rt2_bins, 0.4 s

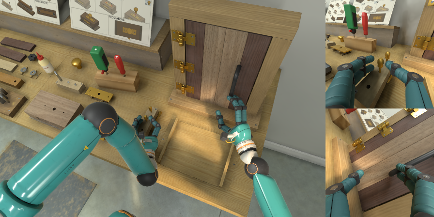R 645 -151 966, 78 63 2, 26 -36 89, 75, tips 0 -46 146, 12 45 146, -12 48 147. L 536 132 883, 88 46 -12, 46 -89 1, 24, tips 0 21 145, 12 -20 147, -12 -20 147. Base. Camera 179 -178 1714, 44 27 -86, 38 -92 -10

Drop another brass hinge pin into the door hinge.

0 128 128 128 128 128 128 109 128 128 128 128 128 128 128 127 128 128 128 128 128 128 128 235 128 125 128 128 132 128 128 132 128 128 128 128
